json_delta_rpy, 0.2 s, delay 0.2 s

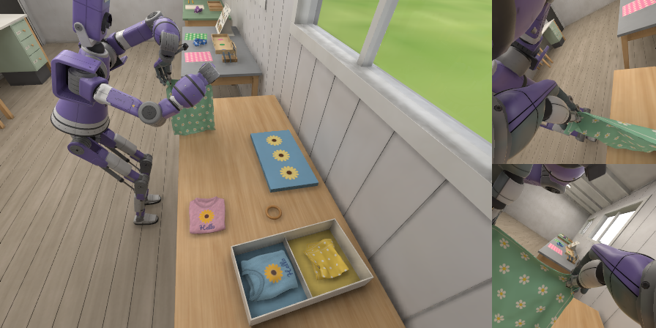R 570 -47 313, 2 50 -87, 4 87 50, 0, tips 20 46 125, 21 58 127, 6 41 122, -13 47 122. L 379 -46 314, 7 -8 -99, 67 -73 11, 0, tips 19 -49 124, 26 -57 127, 5 -46 125, -12 -47 122. Base. Camera 559 -1203 841, 14 70 -70, 99 -16 4

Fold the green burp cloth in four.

{"right": {"position": {"x": 0.4, "y": 21.3, "z": -18.2}}, "left": {"position": {"x": 0.6, "y": 20.4, "z": -18.0}, "rotation": {"roll": 0.4, "pitch": 0.2, "yaw": -0.3}, "grip": 0.01}}
